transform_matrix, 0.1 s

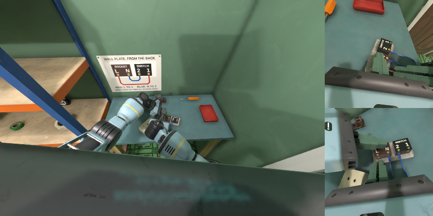R 486 42 840, 71 -14 -69, -20 -98 0, 4. L 542 13 844, -4 -80 -60, -100 5 0, 0. Base. Head 5 49. Camera 84 7 1441, 65 6 -75, 9 -100 0
right matrix: 0.674 -0.196 0.712 0.486 -0.132 -0.981 -0.144 0.042 0.727 0.003 -0.687 0.840; gripper: 0.004
left matrix: -0.027 -0.999 -0.041 0.542 -0.595 0.049 -0.802 0.013 0.803 0.003 -0.596 0.844; gripper: 0.000
base: 0.000 0.000 0.000
head: 0.094 0.856

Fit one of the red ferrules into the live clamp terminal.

right matrix: 0.674 -0.195 0.713 0.489 -0.132 -0.981 -0.143 0.041 0.727 0.003 -0.687 0.841; gripper: 0.000
left matrix: -0.021 -0.999 -0.045 0.540 -0.610 0.049 -0.791 0.015 0.792 0.011 -0.611 0.835
